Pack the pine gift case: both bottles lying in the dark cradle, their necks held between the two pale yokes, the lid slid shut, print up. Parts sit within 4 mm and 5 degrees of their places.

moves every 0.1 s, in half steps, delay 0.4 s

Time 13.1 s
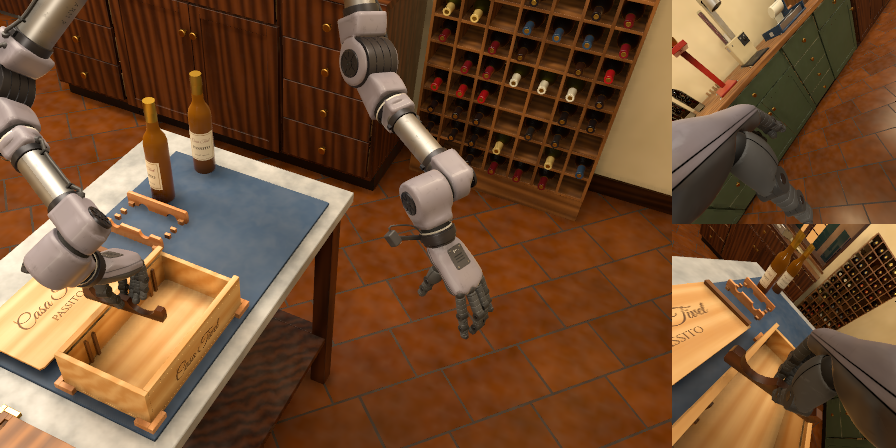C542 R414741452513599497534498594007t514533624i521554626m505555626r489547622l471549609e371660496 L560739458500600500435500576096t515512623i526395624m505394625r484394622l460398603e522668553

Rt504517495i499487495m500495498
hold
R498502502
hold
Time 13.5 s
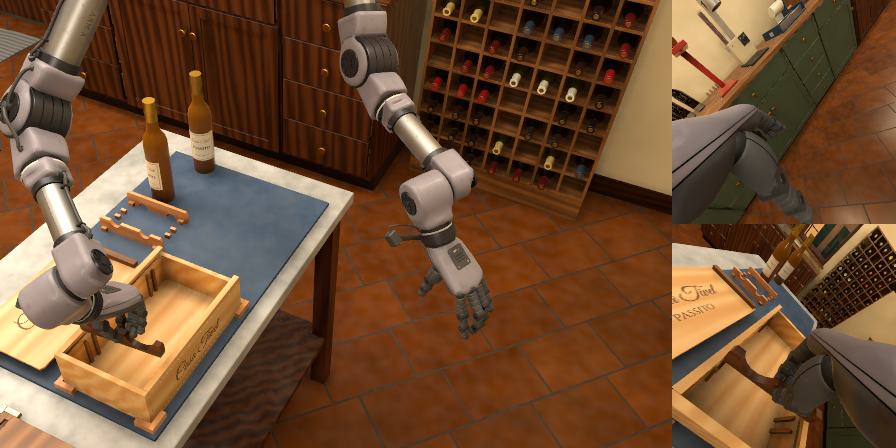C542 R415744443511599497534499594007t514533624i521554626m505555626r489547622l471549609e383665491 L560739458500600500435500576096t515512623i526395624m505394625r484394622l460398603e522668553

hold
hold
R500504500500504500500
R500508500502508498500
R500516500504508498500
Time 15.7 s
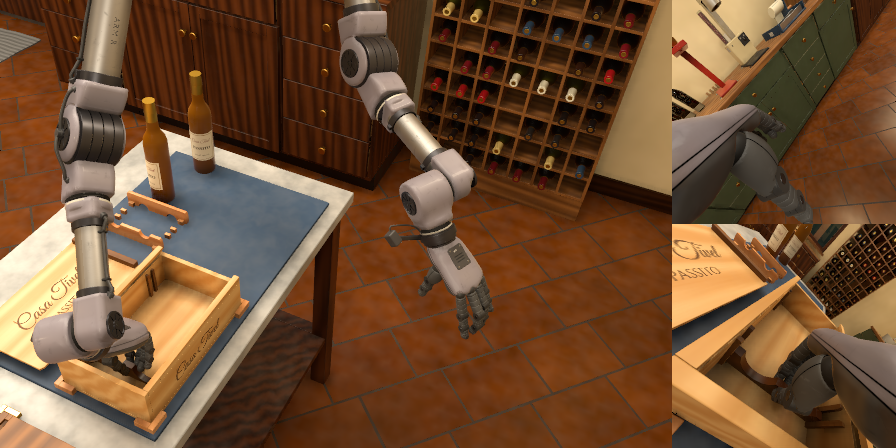C542 R415768444511599495540500592007t515533624i521554626m505555626r489547622l471549609e406669483 L560739458500600500436500576096t515512623i526395624m505394625r484394622l460398603e522668553

Rt500499500i500501500m500501500
R498498500r500501500l500501500
R500496498i500501500m500501500r500502500l500502500
R500494500t500499500m500501500
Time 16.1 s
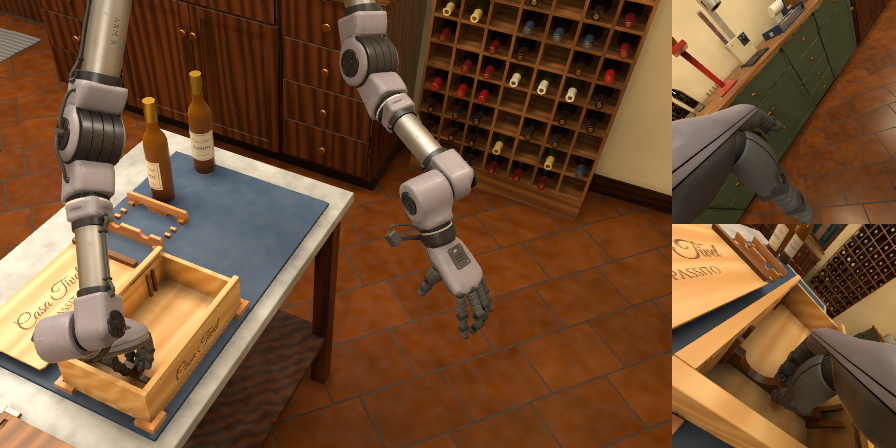C542 R415768444511599495540500592008t515532625i521554626m505555626r489547622l471549609e405669484 L560739458500600500436500576096t515512623i526395624m505394625r484394622l460398603e522668553

R500488500t500497500i500503500m500503500r500504500l499504500
R498480500t500494499i501508499m500508499r499507500l499506500
R500464500t501493500i501513500m500511500r498517502l497516501
R500448502t501492500i501512500m500512500r498517500l496517500
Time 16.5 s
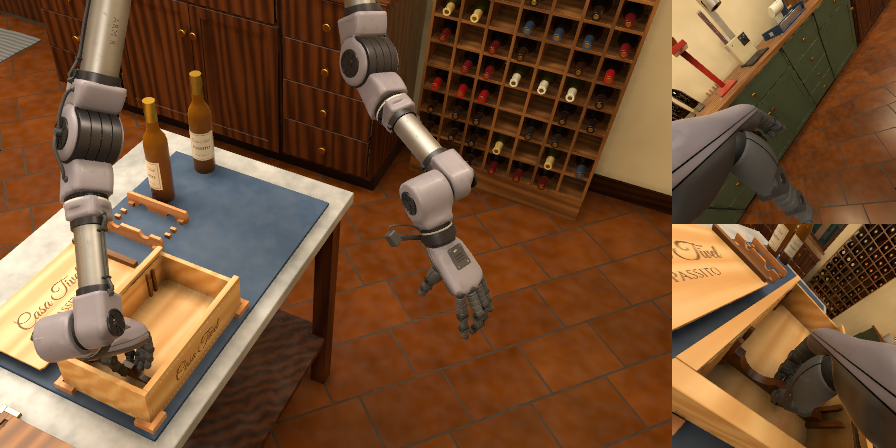C542 R415767444511599495540500592011t514530625i521556626m505556626r489548622l471550609e404669485 L560739458500600500436500576096t515512623i526395624m505394625r484394622l460398603e522668553

R497436510t500491500i501511500m500511500r498518500l497513500
R494434523502498500500t500493500i501507500m500508500r499509499l498507500
R489444545502496502500t500497500r499508499l498507500
R487454567504494504500i500502500m500502500
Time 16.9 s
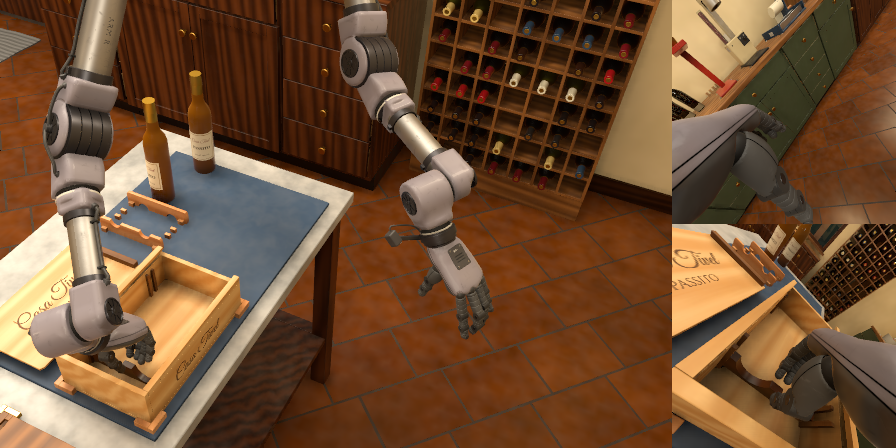C542 R415759444510599495540500592030t515523625i522568626m505567626r488563623l468565610e394669490 L560739458500600500436500576096t515512623i526395624m505394625r484394622l460398603e522668553

R481470588504494504500t500501500
R477484600504494502500t500501500
R475492606504496502500
R477498606504496502500
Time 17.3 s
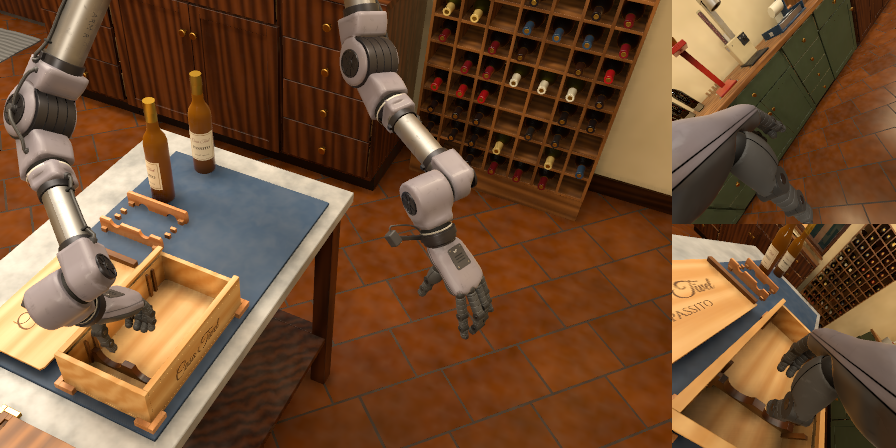C542 R413747453508600496538501593043t515517624i523575626m505575626r487575622l466575610e376664498 L560739458500600500436500576096t515512623i526395624m505394625r484394622l460398603e522668553

R477502606502496502500
R477506606502498502500
R475510604502498502500
R477514606
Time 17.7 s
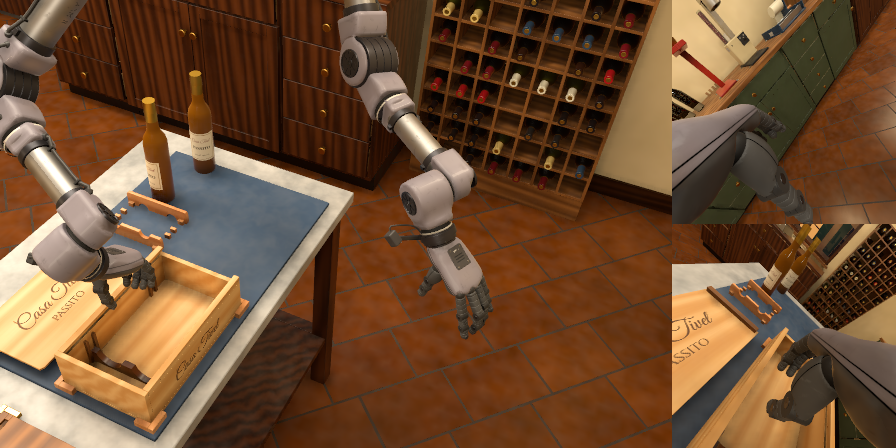C542 R408744473505600498534501594042t515518624i523575626m505575625r487576621l466576610e360655509 L560739458500600500436500576096t515512623i526395624m505394625r484394622l460398603e522668553

R477518604502498500500
R477522602502498502500
R477526604
R479530600502500502500
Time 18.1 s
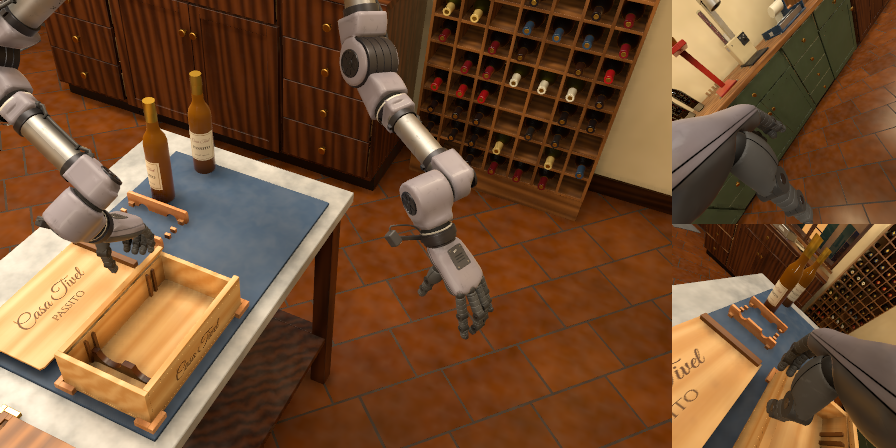C542 R403746496503600498532501595042t515518624i523575626m505575625r487576621l466576610e353650523 L560739458500600500436500576096t515512623i526395624m505394625r484394622l460398603e522668553

R480534594502498502500
R483536583
R488530561502498504500
R492522541
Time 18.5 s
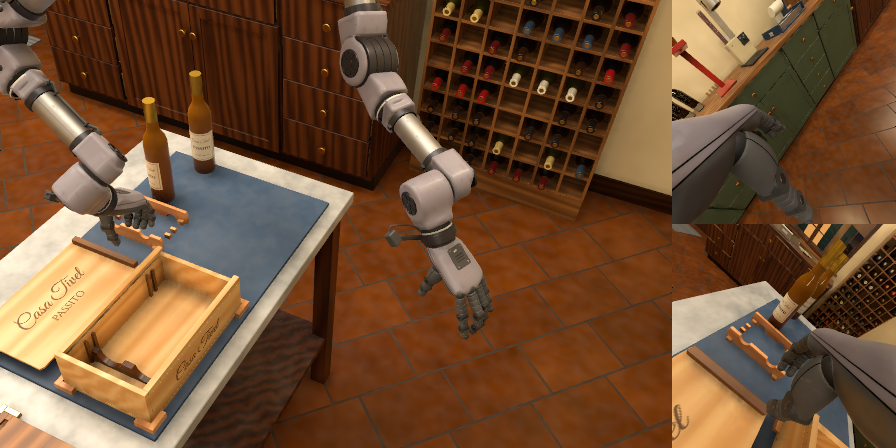C542 R398751519502600499532500595042t515518624i523575626m505575625r487576621l466576610e354651543 L560739458500600500436500576096t515512623i526395624m505394625r484394622l460398603e522668553

R498512522
hold
hold
hold
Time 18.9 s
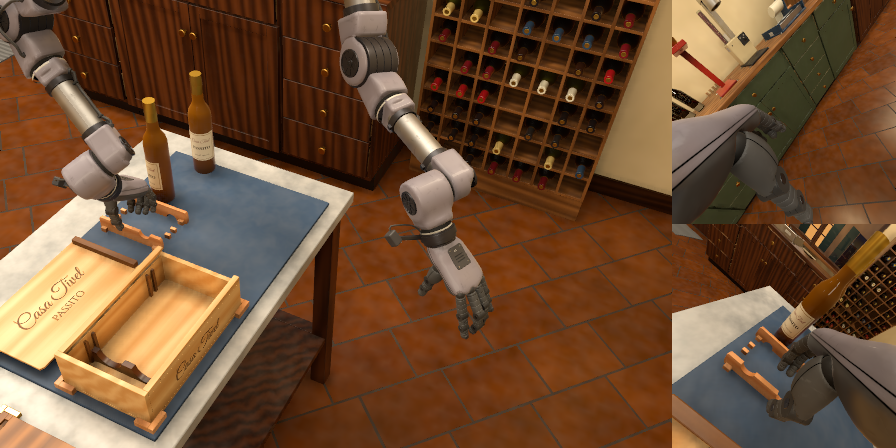C542 R395759536500600500530500595042t515518624i523575626m505575625r487576621l466576610e360653557 L560739458500600500435500576096t515512623i526395624m505394625r484394622l460398603e522668553

R500500500
hold
hold
R500512498t500504500i500495500m500496500r500497500l500498500
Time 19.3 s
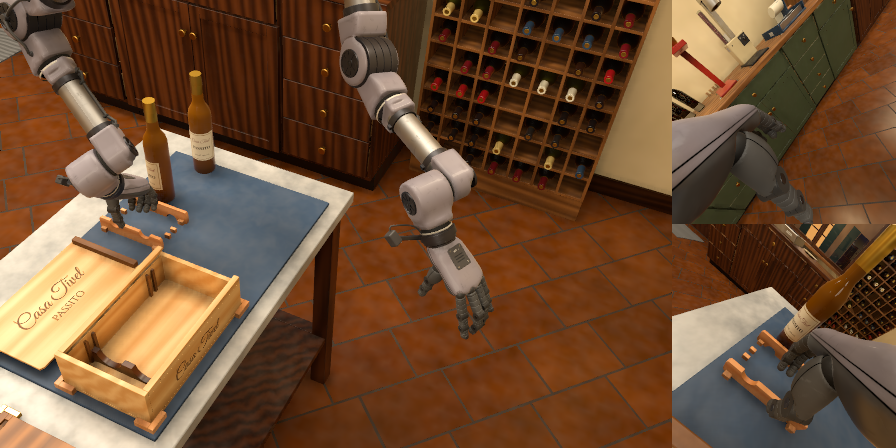C542 R395759537500600500530500595042t515518624i523575626m505575625r487576621l466576610e360653558 L560739458500600500436500576096t515512623i526395624m505394625r484394622l460398603e522668553

R500526498502500498500t500505500i499493500m500495500r500495500l501497500
R502536498t500505500m500495500l501497500
R500538500t500505500i499493500m500495500r500496500l501497500
R500532502t500504500i499493500m500495500r500496500l501496500
R500522500t500504500i499493500m500495500r500496500
Rt500505500i499493500m500494500r500496500l501496500
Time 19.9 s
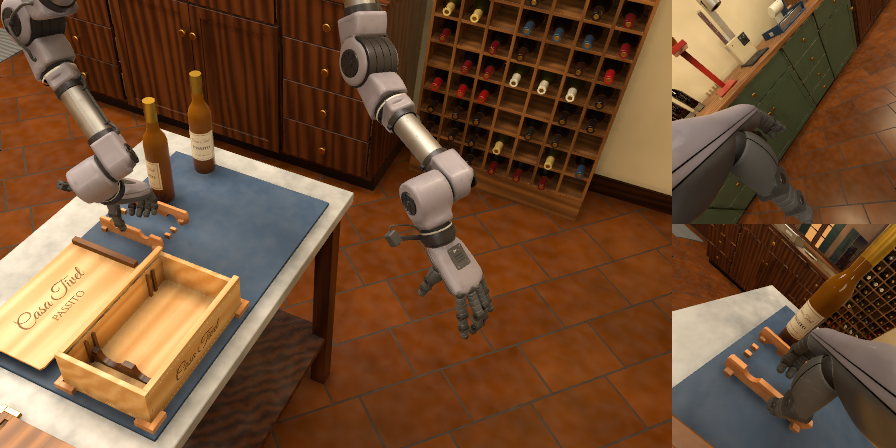C542 R395765537501600501530499595032t515523624i522569626m505570625r487571621l467573610e363656557 L560739458500600500435500576096t515512623i526395624m505394625r484394622l460398603e522668553

R500502500t500505500i499493500m500494500r500496500l501495500
Rt500505500i499493499m500494500r500496500l501494500
R500500500t500505500i499492499m500494500r500496500l501494500
Rt500505500m500494500r500496500l501494500
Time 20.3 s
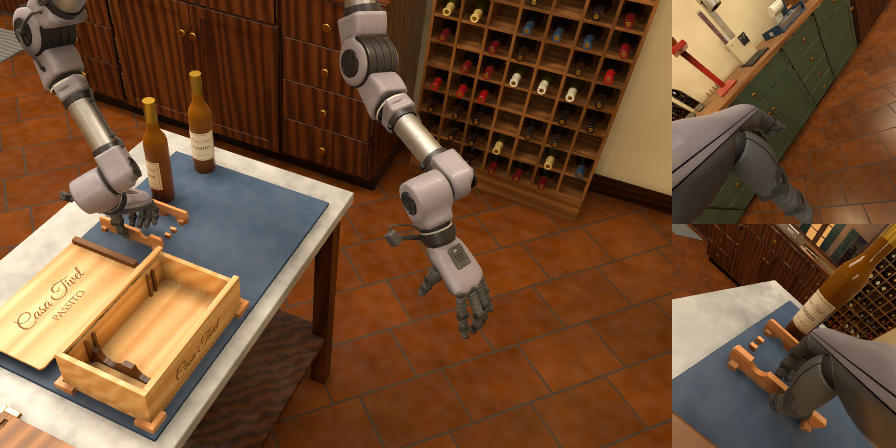C542 R395769537501600501530499595019t515528625i522560626m505564626r487567621l467568610e367660557 L560739458500600500435500576096t515512623i526395624m505394625r484394622l460398603e522668553

Rt500505500i500497500m500494500r500496500l501494500
Rt500500499i500500499m500494500r500496500l501493500
Rt500504498i500496498m500499499r501494500l502493499
Rt501511496i499492497m500499498r501492500l502491499
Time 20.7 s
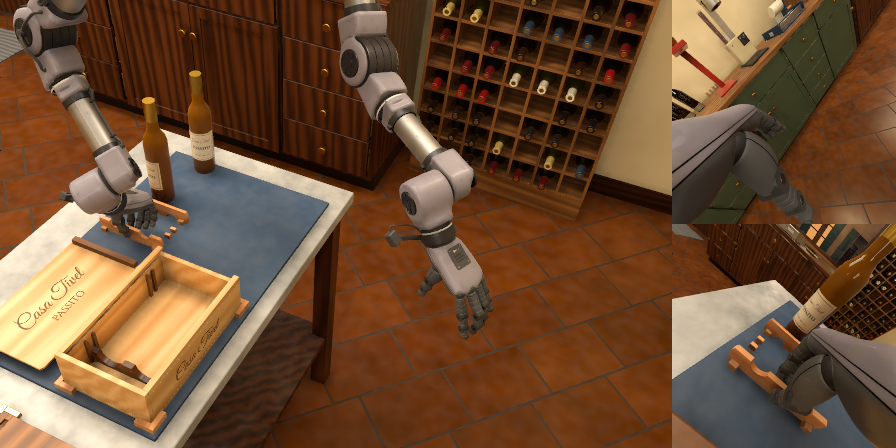C542 R395769537501600501530499595007t515533625i521554626m505556626r488562621l469561610e367660557 L560739458500600500436500576096t515512623i526395624m505394625r484394622l460398603e522668553

Rt501518495i499490497m500498498r501490500
Rt502518494i499489496l501496500
Ri499488495m500497498
Ri499487495r500496498
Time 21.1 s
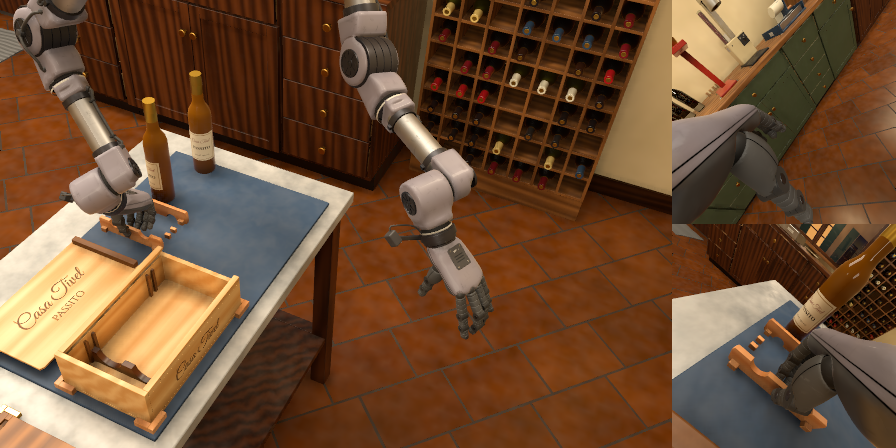C542 R395769537501600501530499595004t515534624i521554626m505553625r489554622l471551609e367660557 L560739458500600500436500576096t515512623i526395624m505394625r484394622l460398603e522668553

Rt502516495
R500492500m500497499
R502480500
R505464494
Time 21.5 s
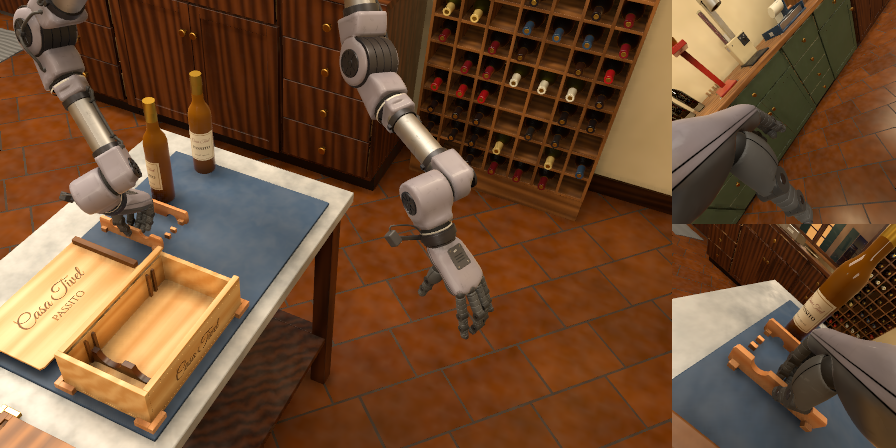C542 R395769537501600501530499595003t515535624i521553626m505553624r489551622l472549609e367660557 L560739458500600500435500576096t515512623i526395624m505394625r484394622l460398603e522668553

R511450489
R522438478
R534432467
R545432450
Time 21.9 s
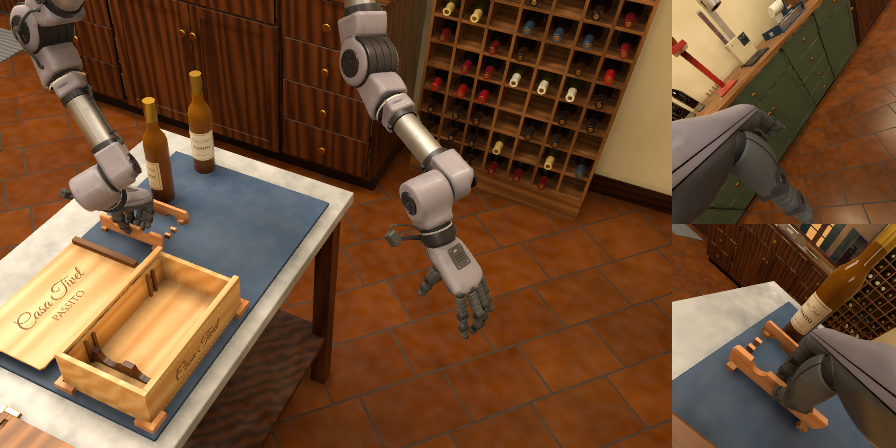C542 R396763536501600501530499595003t515535624i521553626m505552624r489550622l472549609e364657557 L560739458500600500436500576096t515512623i526395624m505394625r484394622l460398603e522668553

R552440441500500500500
R559450432
R562460426
R565470418
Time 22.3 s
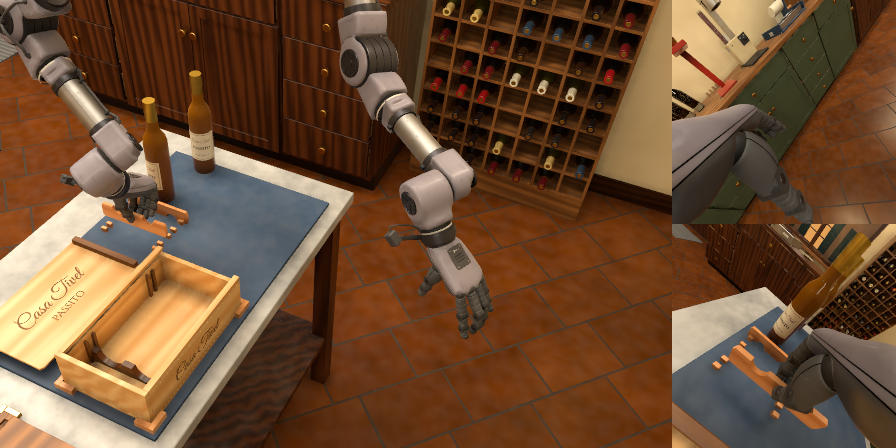C542 R404749527500600501530499595003t515535624i521553626m505552624r489550622l472549609e358653553 L560739458500600500436500576096t515512623i526395624m505394625r484394622l460398603e522668553

R563482416
R561492416498500500500
R561500418
R554508421
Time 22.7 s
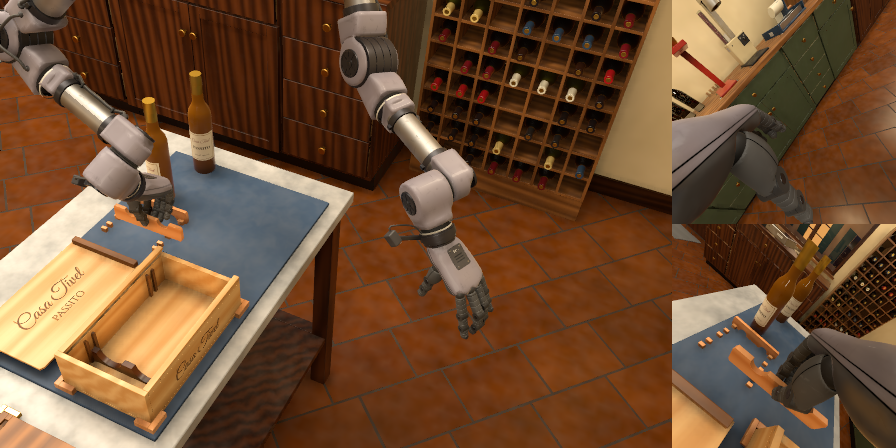C542 R417741511500600501530499595003t515535624i521553626m505552624r489550622l472549609e361660541 L560739458500600500435500576096t515512623i526395624m505394625r484394622l460398603e522668553

R548514429
R538514446500500502500
R526512463
R514508481
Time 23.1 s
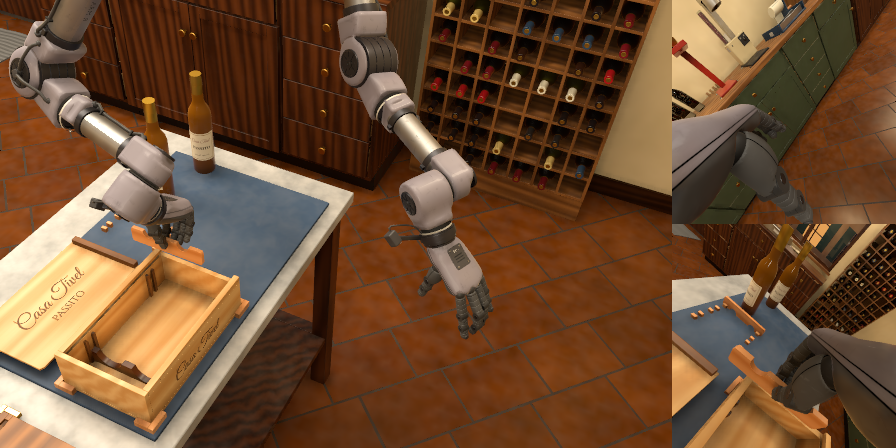C542 R428741495501600500530500595003t515535624i521553626m505552624r489550622l472549609e375671529 L560739458500600500435500576096t515512623i526395624m505394625r484394622l460398603e522668553

hold
hold
hold
hold
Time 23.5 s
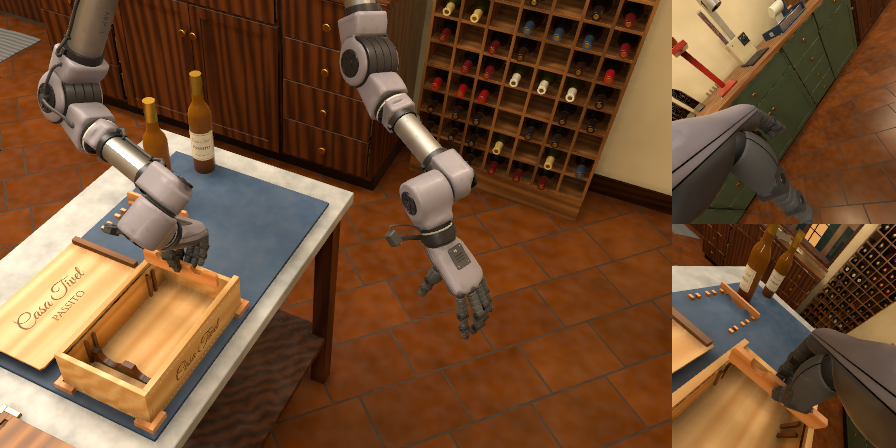C542 R434743486500600500530500595003t515535624i521553626m505552624r489550622l472549609e385676524 L560739458500600500435500576096t515512623i526395624m505394625r484394622l460398603e522668553

R500504500
R500510498502500500500
R500516498
R500522500502500500500
R500526502
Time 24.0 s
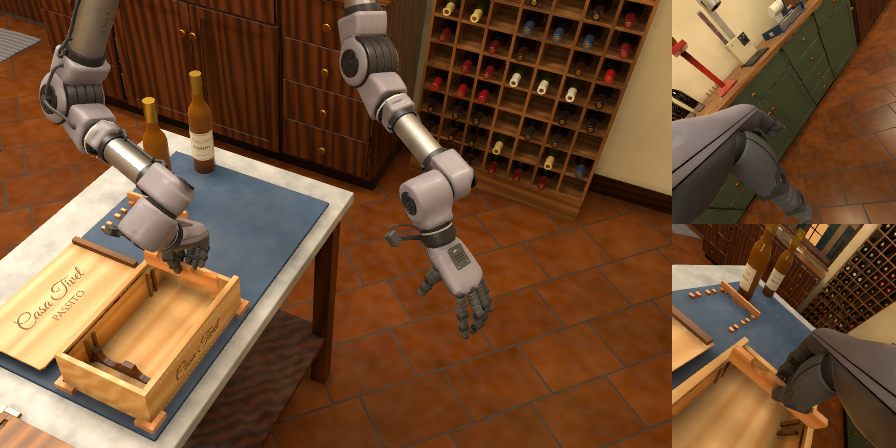C542 R434744486500600500530500595003t515535624i521553626m505552624r489550622l472549609e385676524 L560739458500600500436500576096t515512623i526395624m505394625r484394622l460398603e522668553

R500530498502500500500
R500534496506500499500
R498538498510500497500
R498544498515500495500
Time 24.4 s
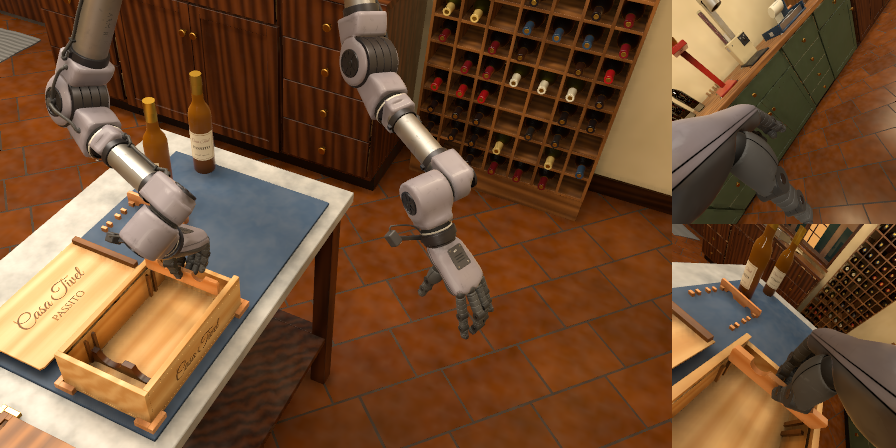C542 R434749486500600502530498595003t515535624i521553626m505552624r489550622l472549609e388678524 L560739458500600500435500576096t515512623i526395624m505394625r484394622l460398603e522668553

R498546496515500495500
R500542498512500497500
R500538500508500499500
R500530500504500498500
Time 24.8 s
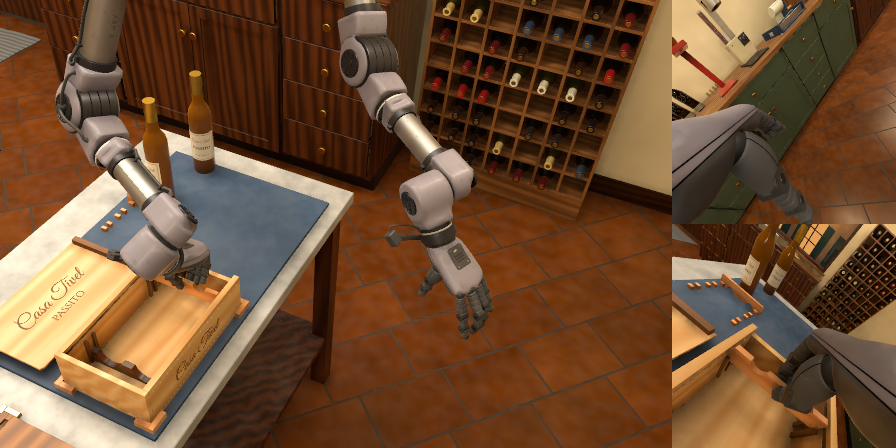C542 R434757486502600510530490595003t515535624i521553626m505552624r489550622l472549609e394679520 L560739458500600500435500576096t515512623i526395624m505394625r484394622l460398603e522668553

R498520500
R500512500
hold
R500500500
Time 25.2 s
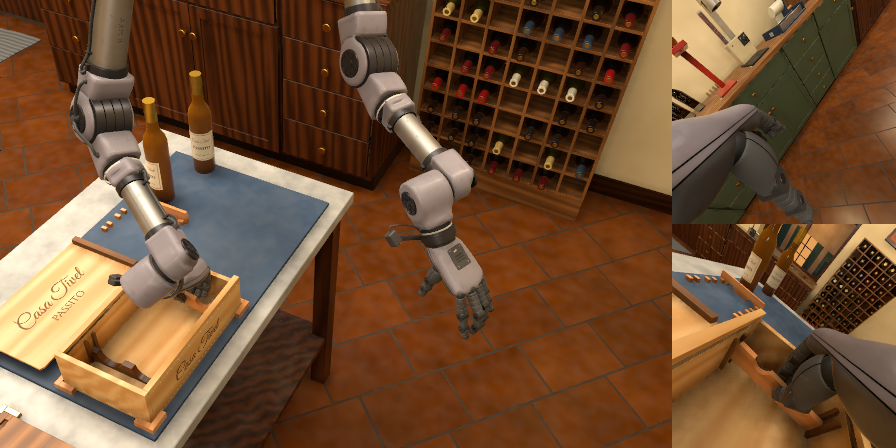C542 R434766486504598517530483594003t515535624i521553626m505552624r489550622l472549609e401681515 L560739458500600500435500576096t515512623i526395624m505394625r484394622l460398603e522668553

hold
Rt501512496i499490496m500499499r500498499
Rt500504499i500497499m500499500r500499500
Rt500499500i500501500m500501500r500501500
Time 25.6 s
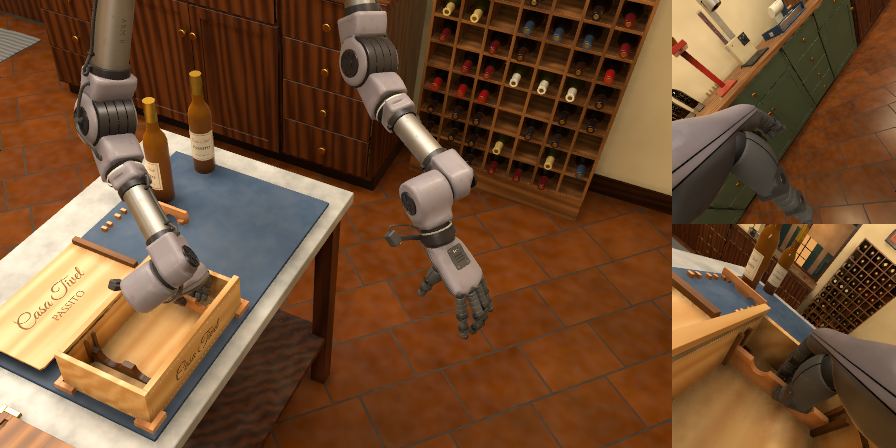C542 R434767486504599516530483594003t515535624i521553626m505553624r489551622l472549609e402681515 L560739458500600500436500576096t515512623i526395624m505394625r484394622l460398603e522668553

R500498498504500498500l500501500
R500498498506500499500t500499500i500501500m500501500r500501500l500502500
R500496498510500497500m500501500r500501500
R498492498515500495500t500497500i500503500m500503500r500503500l499504500
R499480494517500496500t500494499i501507499m500508500r499507499l498510501
R499466494515500495500t500491499i501511499m500511500r499514500l498511500
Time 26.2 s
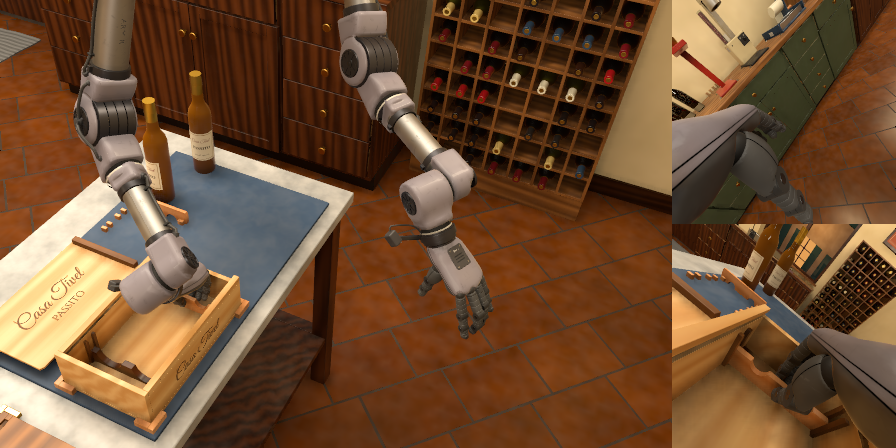C542 R434767486505598520529480593007t515533625i521555626m505554625r489552622l471550609e402681514 L560739458500600500435500576096t515512623i526395624m505394625r484394622l460398603e522668553

R498454498510500497500t500490500i501513500m500512501l497513500
R498444502t500490501i501512500m500512501r499513500l497515500
R497438508502504500500t500490501i501511500m500512501r499509500l497513500
R490436515502508502500t500489500i501511500m500512500r499510500l497513500
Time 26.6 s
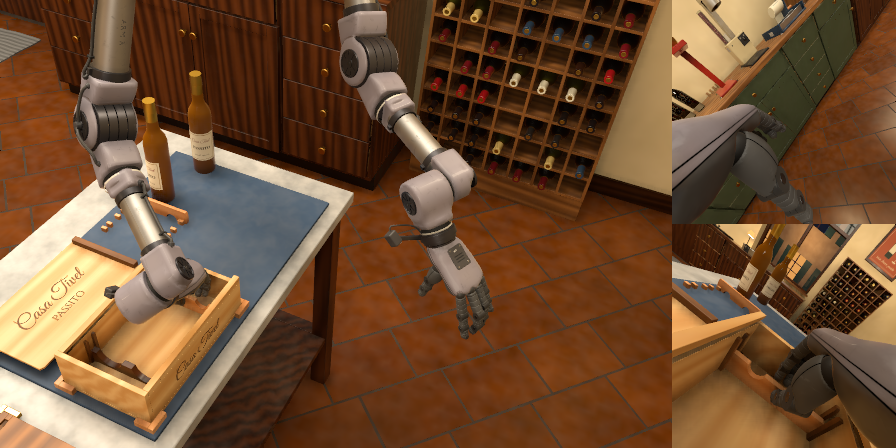C542 R434761485508595530528469591023t515526624i522564625m505563625r488562622l469560609e402680509 L560739458500600500435500576096t515512623i526395624m505394625r484394622l460398603e522668553

R481442528506514505500t500489500i501511500m500512500r499512500l498510500
R476452542507522507500t500489500i501511500m500511500r499513500l497513500
R470466555511528509500t500489500i501511500m500511500r499514500l498511499
R463476566513532509500t500488500i501511500m500511500r499513500l498510498
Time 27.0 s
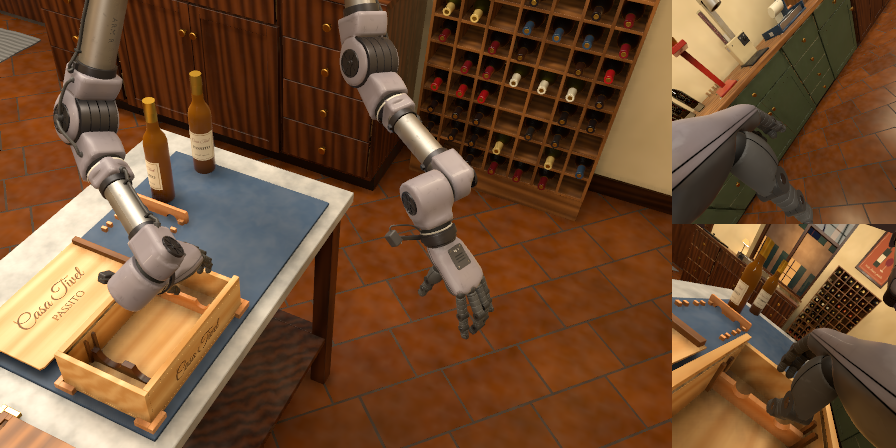C542 R433749487508595531531468590046t515515625i523576626m505576626r487573622l466575610e391677511 L560739458500600500436500576096t515512623i526395624m505394625r484394622l460398603e522668553

R463484568513534511500t500488500i501511500m500511500r499512500l498508497
R461486568515534514500t500491500i501509500m500509500r499510500l498509496
R461490566517532512500
R463492565517532512500t500500499
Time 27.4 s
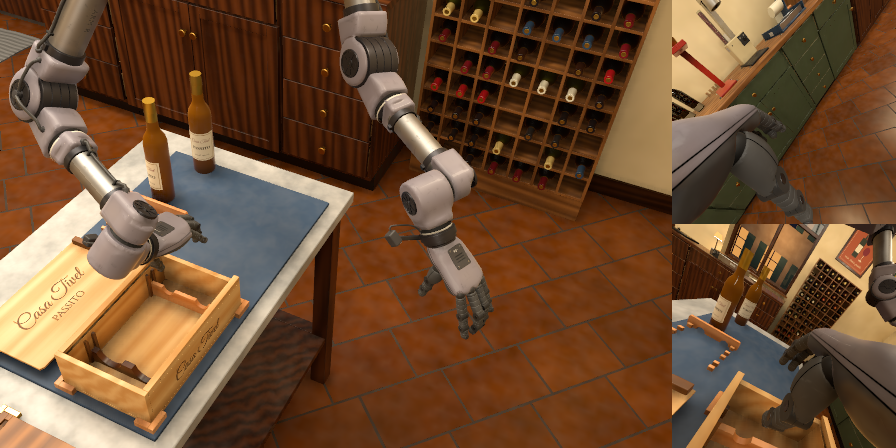C542 R427741498508593536550465580075t515501625i524591626m505591626r485590622l463589609e372668516 L560739458500600500436500576096t515512623i526395624m505394625r484394622l460398603e522668553

R463494565519532514500t500501500
R463494565521530514500
R464496561521528514500
R466500559523526514500
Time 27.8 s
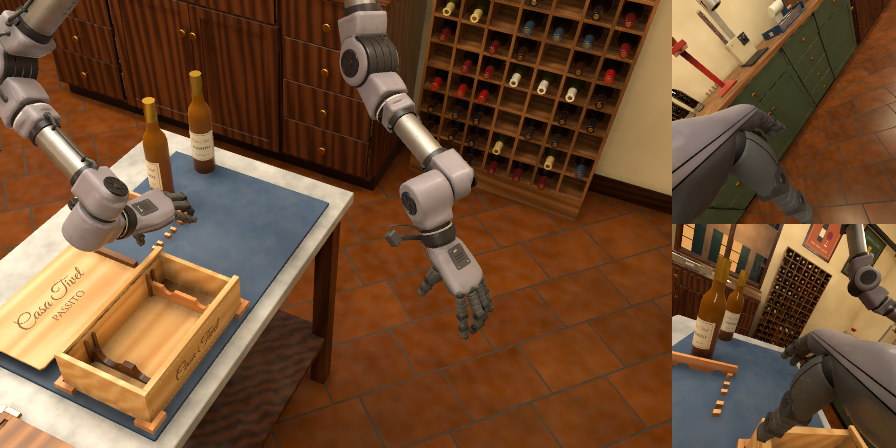C542 R418738515508589545573464558091t515493624i525600626m505599626r484600622l462595607e357655521 L560739458500600500436500576096t515512623i526395624m505394625r484394622l460398603e522668553

R466502557525524515500
R470504555525522515500
R470508553527520513500
R475510550529520513500
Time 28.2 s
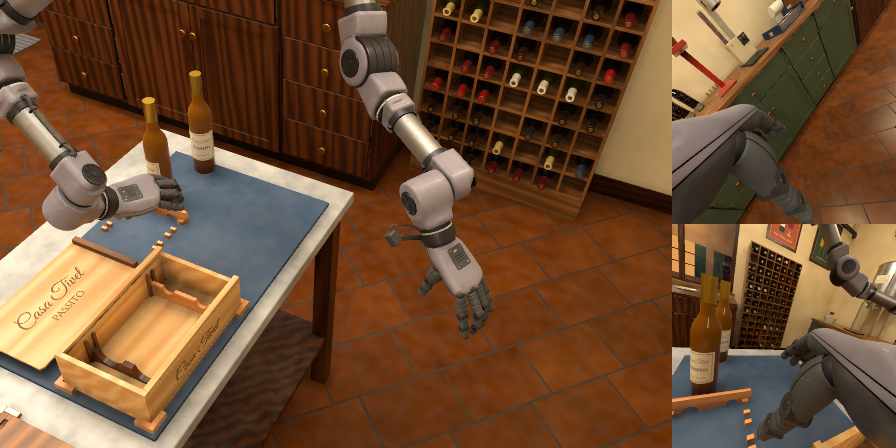C542 R411737527509582556586465537091t515494624i525600626m505599626r484600622l462595607e350647525 L560739458500600500436500576096t515512623i526395624m505394625r484394622l460398603e522668553

R477512544531518513500
R480514538533514513500
R484518535533512511500
R487520531533510510500
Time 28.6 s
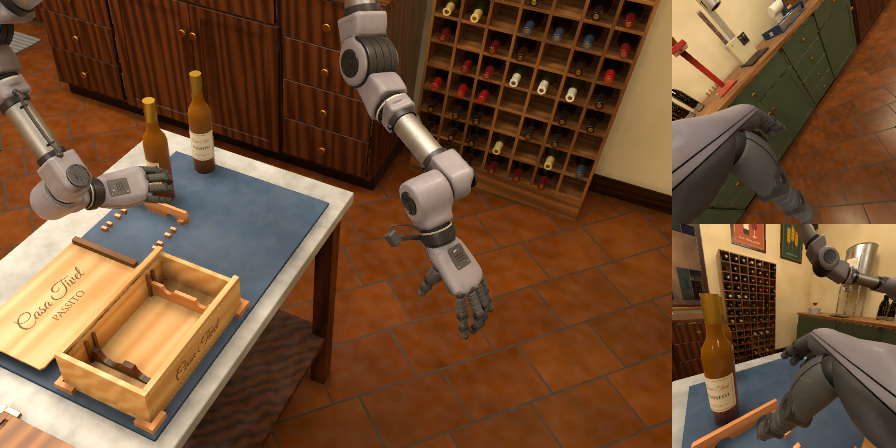C542 R404738541512568572594470513091t515494624i525600626m505599626r484600622l462595607e349646532 L560739458500600500436500576096t515512623i526395624m505394625r484394622l460398603e522668553

R489522527533508510500
R492524523535508510500
R496524520537506510500
R498524516537506510500
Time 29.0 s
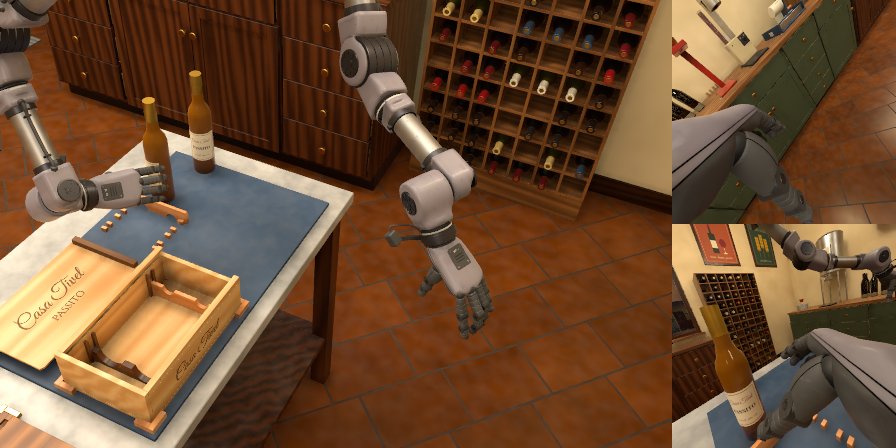C542 R401741548514552584597475499091t515494624i525600626m505599626r484600622l462595607e355653537 L560739458500600500435500576096t515512623i526395624m505394625r484394622l460398603e522668553

R503524514535506510500
R505524515533508510500
R505520515531508509500
R505516515529508511500
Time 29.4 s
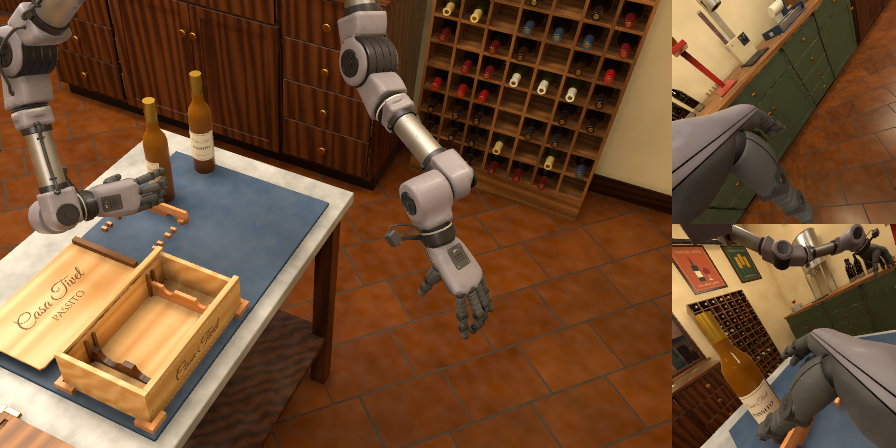C542 R400746553517528595598484487091t515494624i525600626m505599626r484600622l462595607e366664537 L560739458500600500435500576096t515512623i526395624m505394625r484394622l460398603e522668553

R505512511519506510500
R503506508513504507500
R499502506508502505500
hold
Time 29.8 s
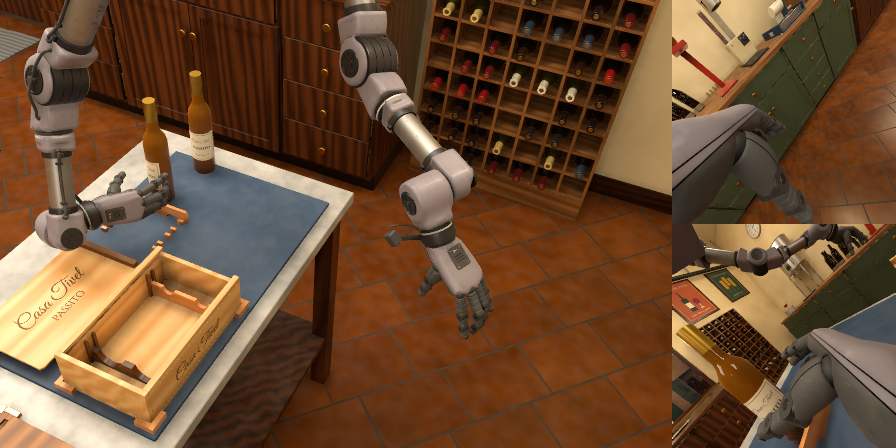C542 R401749557523504597597497477091t515494624i525600626m505599626r484600622l462595607e380674531 L560739458500600500435500576096t515512623i526395624m505394625r484394622l460398603e522668553

R500502500500500500500
hold
hold
hold
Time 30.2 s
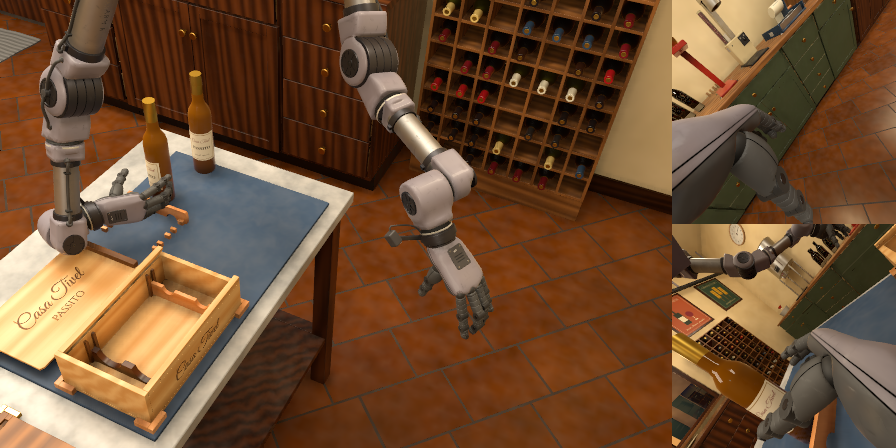C542 R401749558525500597597500475091t515494624i525600626m505599626r484600622l462595607e384676529 L560739458500600500435500576096t515512623i526395624m505394625r484394622l460398603e522668553

hold
hold
R503498512t500504500i500498500m500497500r500497500l501496502
R505498525t500505500i500496500m500496500r500496500l501494502
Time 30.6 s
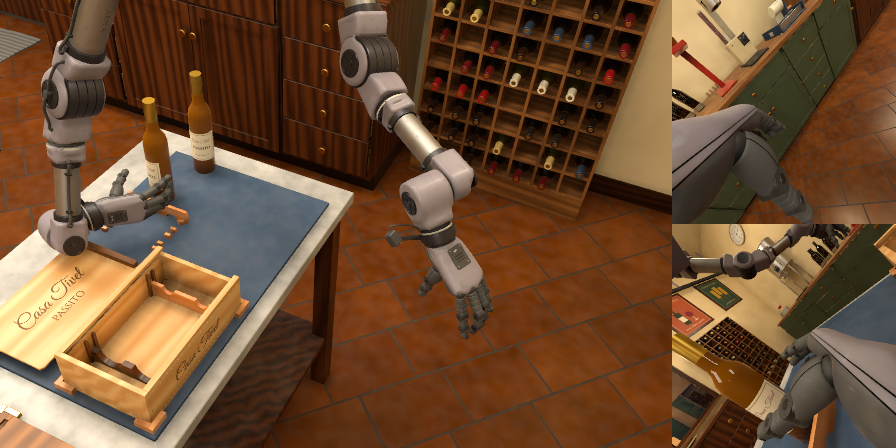C542 R401750557525500597597500475091t515494624i525600626m505599626r484600622l462595607e384676528 L560739458500600500436500576096t515512623i526395624m505394625r484394622l460398603e522668553

R508498539t500505500m500496500r500496500l501495502
R511498547t500505500i500497500m500496500r500496500l501497501
R511500547t500505500i500497500m500496500r500496500l501495501
R512500543t500505500i500497500m500496500r500496500l501494500
R509500529t500505500i500497500m500495500r500496500
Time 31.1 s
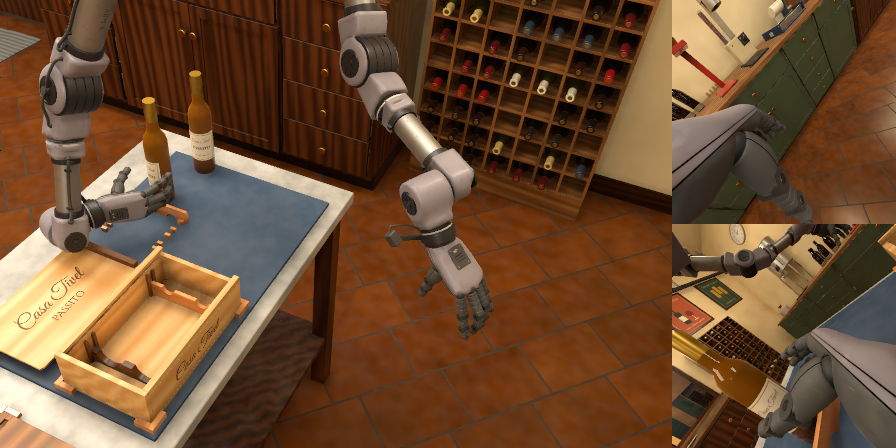C542 R403749562525500597597500475082t515499624i525596626m505596626r485597622l463589609e382675533 L560739458500600500436500576096t515512623i526395624m505394625r484394622l460398603e522668553

R504500519t500505500i500497500m500495500r500496500l501497500
R501500508t500504500i500497500m500495500r500496500l501495500
Rt500504500i500497500m500495500r500496500l501495500
Rt500504500i500497500m500495500r500495500l501496500
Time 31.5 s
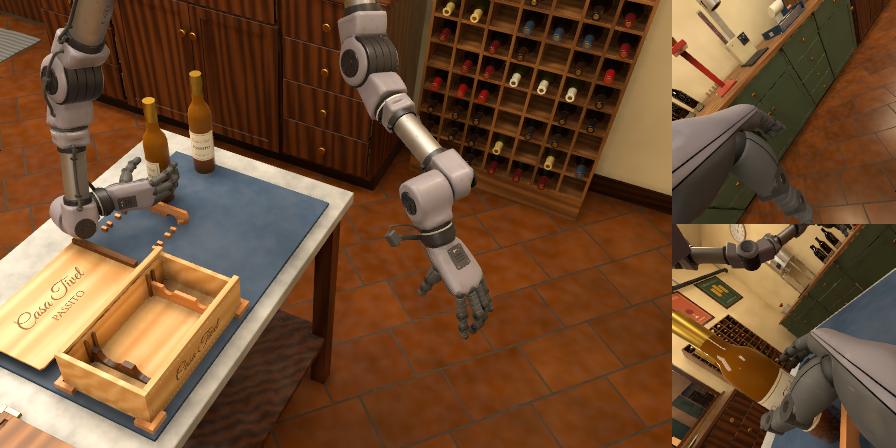C542 R405749571525500597597500475072t515504624i525593626m505591626r485592622l464583609e381674540 L560739458500600500436500576096t515512623i526395624m505394625r484394622l460398603e522668553

Rt500504500i500497500m500495500r500495500l501496500
Rt500504500i500497500m500495500r500495500l501495500
Rt500504500i500497500m500495500r500495500l500501500
Rt500504500i500497500m500494500r500495500l500501500
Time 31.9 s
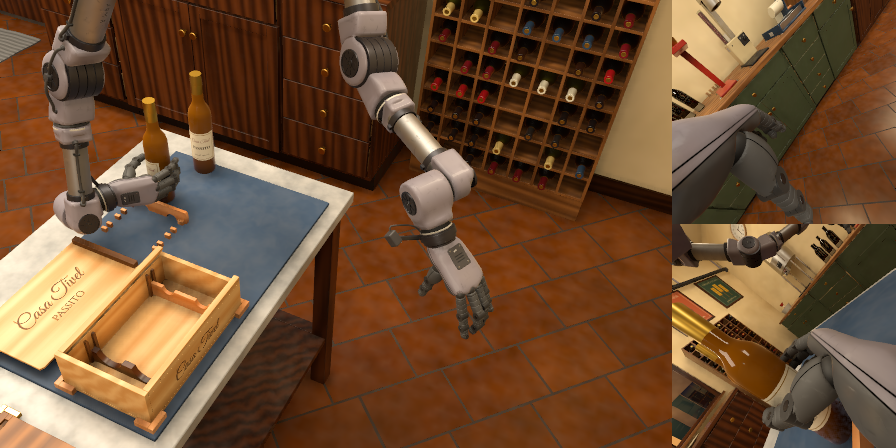C542 R405749573525500597597500475064t515509624i524589626m505585626r486587622l465578609e381674541 L560739458500600500435500576096t515512623i526395624m505394625r484394622l460398603e522668553

Rt500499500i500496500m500494500r500495500
Rm500499500r500495500
Ri500496500m500500499r500500499
Ri500496500r500501500
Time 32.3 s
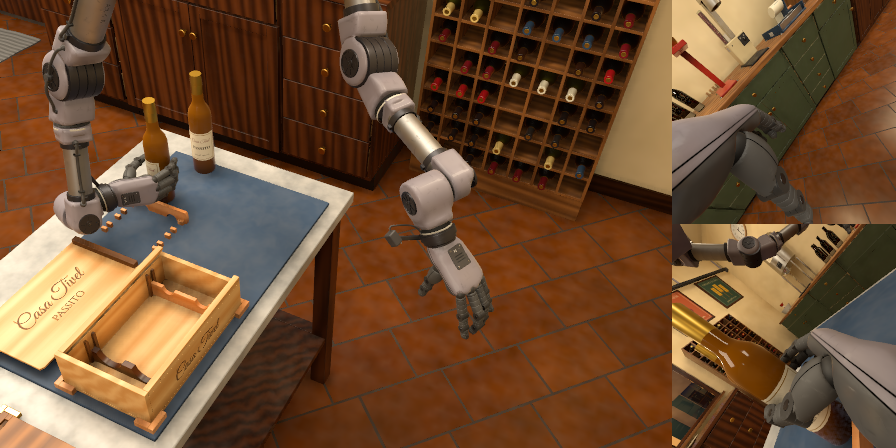C542 R405749573525500597597500475055t515512625i524585626m505580626r486580622l466578609e381674541 L560739458500600500436500576096t515512623i526395624m505394625r484394622l460398603e522668553

Ri500496500
Ri500495500
Rt500506500i500497500m500498500
Rt501517498i499492499m500495499r500498499l500499500
Rt501528494i499486497m500492498r500496499
